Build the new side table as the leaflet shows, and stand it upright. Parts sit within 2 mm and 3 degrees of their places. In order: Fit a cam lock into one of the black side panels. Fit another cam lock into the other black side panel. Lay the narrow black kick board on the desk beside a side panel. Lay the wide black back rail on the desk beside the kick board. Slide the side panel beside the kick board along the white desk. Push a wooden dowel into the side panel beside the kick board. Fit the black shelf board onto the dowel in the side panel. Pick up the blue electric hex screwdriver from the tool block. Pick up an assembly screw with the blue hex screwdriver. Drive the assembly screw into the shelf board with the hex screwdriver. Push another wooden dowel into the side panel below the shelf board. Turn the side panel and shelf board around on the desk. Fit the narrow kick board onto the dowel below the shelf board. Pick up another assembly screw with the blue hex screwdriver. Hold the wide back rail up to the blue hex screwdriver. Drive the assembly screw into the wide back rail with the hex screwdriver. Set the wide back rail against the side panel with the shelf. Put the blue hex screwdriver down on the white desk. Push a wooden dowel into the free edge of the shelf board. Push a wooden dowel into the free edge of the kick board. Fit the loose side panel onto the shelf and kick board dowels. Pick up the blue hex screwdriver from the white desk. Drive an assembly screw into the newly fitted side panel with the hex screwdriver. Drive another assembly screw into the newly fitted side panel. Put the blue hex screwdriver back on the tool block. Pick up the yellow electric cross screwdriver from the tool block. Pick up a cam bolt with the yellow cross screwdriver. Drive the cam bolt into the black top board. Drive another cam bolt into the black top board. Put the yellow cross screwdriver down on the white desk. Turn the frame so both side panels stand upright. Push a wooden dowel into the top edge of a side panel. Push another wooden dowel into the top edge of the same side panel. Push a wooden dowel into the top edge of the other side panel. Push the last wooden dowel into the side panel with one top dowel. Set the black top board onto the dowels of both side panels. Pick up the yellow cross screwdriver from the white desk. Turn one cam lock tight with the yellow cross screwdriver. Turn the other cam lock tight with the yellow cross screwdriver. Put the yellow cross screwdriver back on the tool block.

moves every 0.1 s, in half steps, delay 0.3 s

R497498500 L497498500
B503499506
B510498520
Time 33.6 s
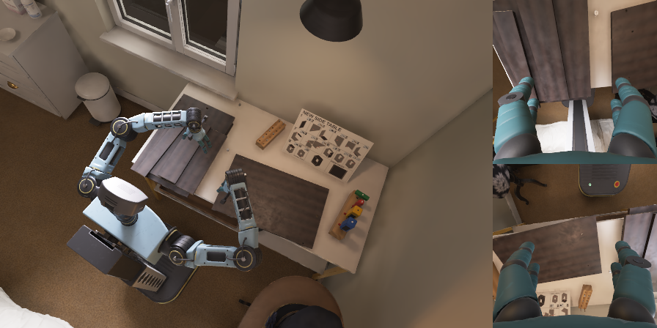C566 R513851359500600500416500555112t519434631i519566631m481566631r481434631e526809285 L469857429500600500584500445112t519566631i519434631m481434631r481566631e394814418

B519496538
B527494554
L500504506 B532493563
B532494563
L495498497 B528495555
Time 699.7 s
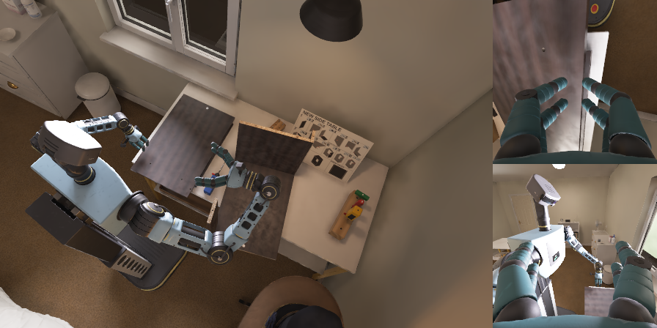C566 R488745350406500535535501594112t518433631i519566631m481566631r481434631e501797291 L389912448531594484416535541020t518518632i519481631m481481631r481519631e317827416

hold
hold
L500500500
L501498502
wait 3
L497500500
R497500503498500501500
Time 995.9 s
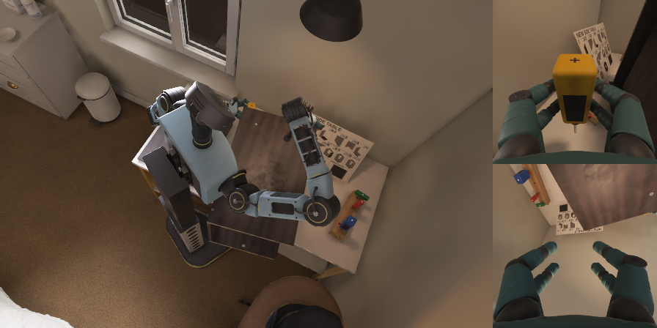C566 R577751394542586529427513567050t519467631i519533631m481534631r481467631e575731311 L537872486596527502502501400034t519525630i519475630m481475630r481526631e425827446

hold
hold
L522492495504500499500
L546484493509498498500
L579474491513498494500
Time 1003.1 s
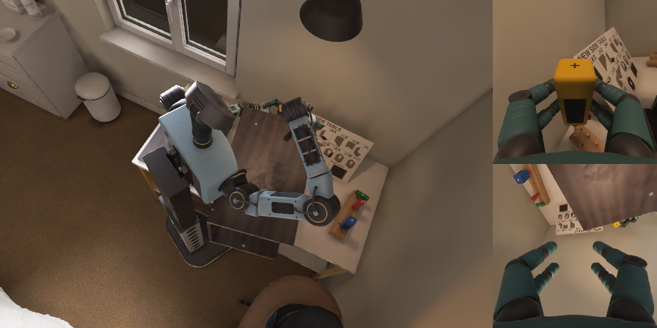C566 R576751394542586529427513567050t519467631i519533631m481534631r481467631e575731311 L580868487598517511507525403034t519525630i519475630m481475630r481526631e463834444

L509462529481500505500
L507462530481500505500
L507460530481502505500
L507460530482500507500
L507462530482500507500
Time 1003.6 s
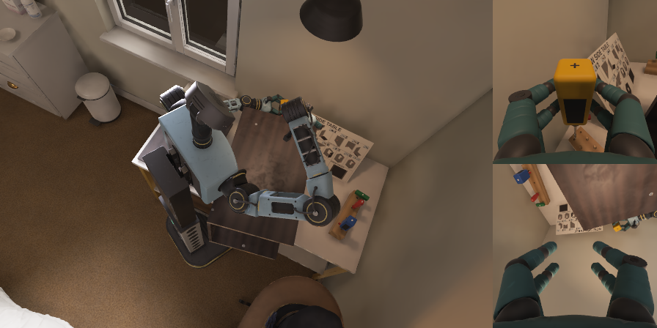C566 R576751394542586529427513567050t519467631i519533631m481534631r481467631e575731311 L581862490597521510506516401034t519525630i519475630m481475630r481526631e460831453

L506466526482500507500
L503474519
hold
hold
hold
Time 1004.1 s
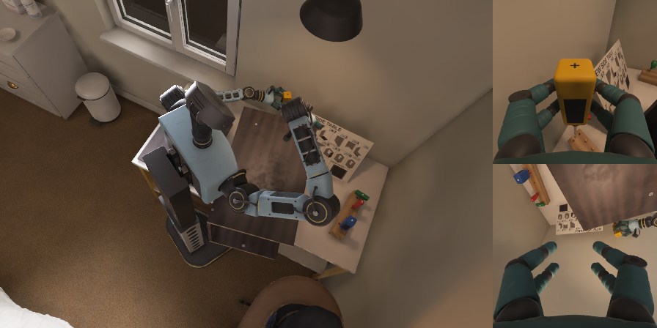C566 R576750394542586529427513567050t519467631i519533631m481534631r481467631e575731311 L583855497596526506506503400034t519525630i519475630m481475630r481526631e460824465

L499496498
hold
hold
hold
hold
hold
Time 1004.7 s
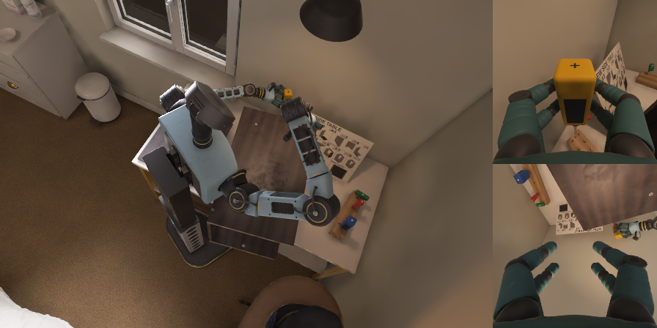C566 R576750394542586529427513567050t519467631i519533631m481534631r481467631e575731311 L583853498596528505505500400034t519525630i519475630m481475630r481526631e461823466

hold
B499500502
B494499510
B487497523
B480495537
B474494549
B468492560
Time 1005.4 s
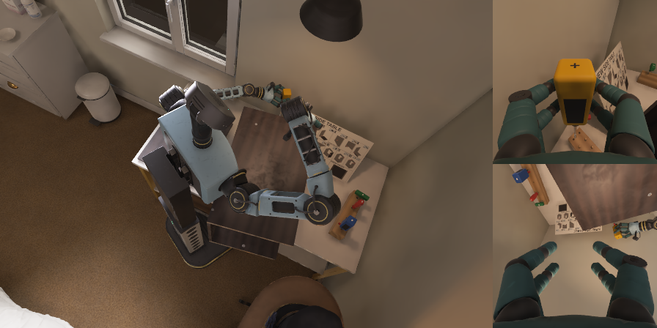C566 R576751395541586530426513566050t519467631i519533631m481534631r481467631e575731311 L581854499596528507507500400034t519525630i519475630m481475630r481526631e459823466

B464490569
B461489575
B458489579
B457488581
B457488581
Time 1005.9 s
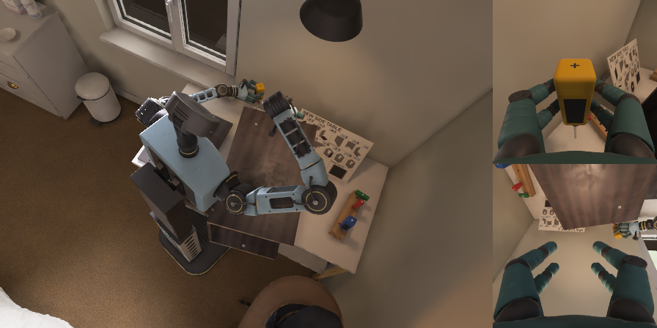C566 R557750403535586537414513550050t519467631i519533631m481534631r481467631e575731319 L542853506593528526527500404034t519525630i519475630m481475630r481526631e432823451

B459489578
B462490572
B466491564
B471492555
B476494544
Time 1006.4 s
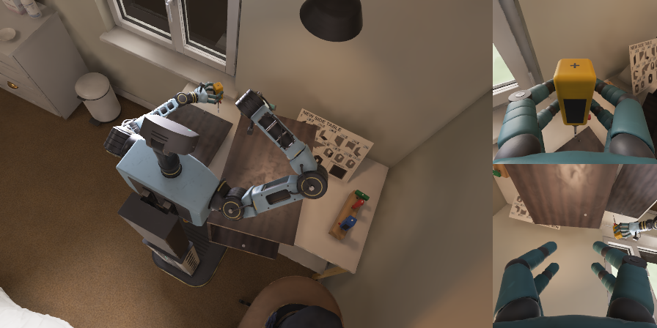C566 R531750407523586546404513524050t519467631i519533631m481534631r481467631e571731332 L487853501582528551553500415034t519525630i519475630m481475630r481526631e398823418

B483496532
B490498518
hold
hold
hold
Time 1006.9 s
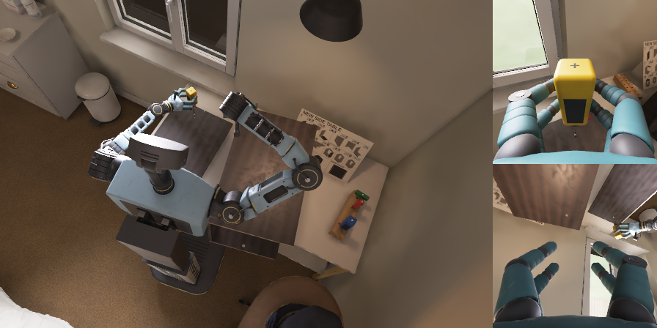C566 R516750406515586549401513508050t519467631i519533631m481534631r481467631e567731340 L457853492572528563566501425034t519525630i519475630m481475630r481526631e381823393

hold
hold
hold
hold
hold
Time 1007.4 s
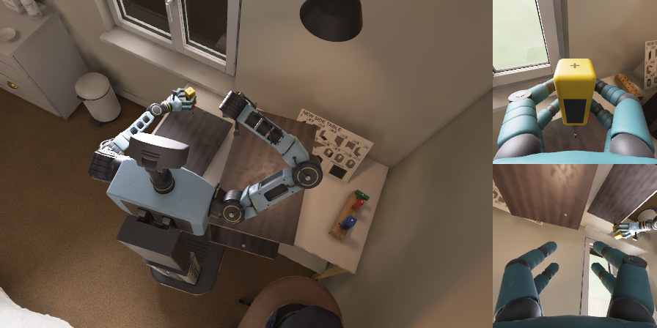C566 R516751407515586549401513507050t519467631i519533631m481534631r481467631e566731340 L457853492572528564566500425034t519525630i519475630m481475630r481526631e380823391

hold
L490500479500504500500
L478502456500508500500
L464508426500514500500
L454508408500518500500
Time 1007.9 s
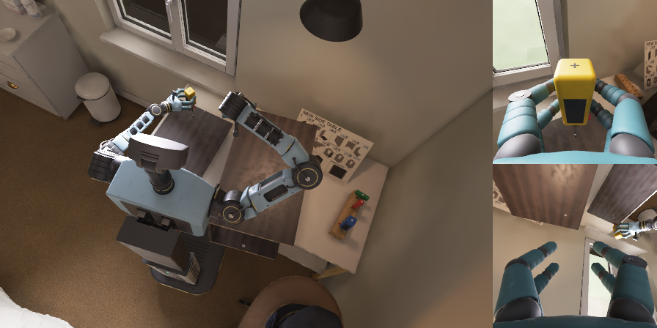C566 R516751406515586549401513507050t519467631i519533631m481534631r481467631e566731340 L457853492572528564566500425034t519525630i519475630m481475630r481526631e380823391

R498498494 L448512395502522499500
L445512387502524499500
L444514383502526499500
L444514383500526500500
L444516380500526500500
